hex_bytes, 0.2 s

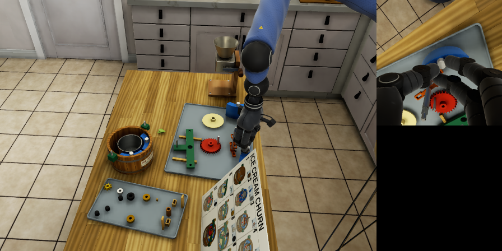R 223 851 839, 1 100 0, -63 1 -77, 0, tips 0 -11 174, 15 17 177, -15 0 174. Base. Camera 947, 1 67 74, 100 -1 0

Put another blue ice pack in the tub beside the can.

7ED83369C8038057ABFFF80080080080080080080080E80D800800800
